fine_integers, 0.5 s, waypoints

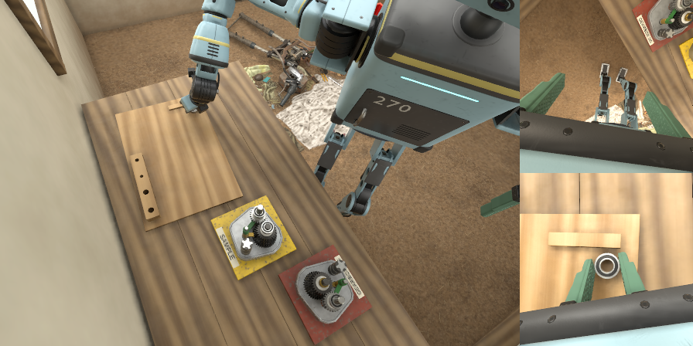R 106 -671 787, -26 -42 -87, -85 53 0, 34. L 394 177 1181, 0 0 -100, 0 -100 0, 110. Base. Camera 724 -252 1624, -47 -9 -88, -34 93 9
10572,-67094,78668,13005,-23301,3410,3386,39448,17732,118109,-31409,-38,17,11000,0,0,0

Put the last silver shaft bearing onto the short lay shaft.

12087,-65875,81414,13123,-23247,3442,15,39449,17735,118109,-31409,-39,17,11000,-9,11,-1
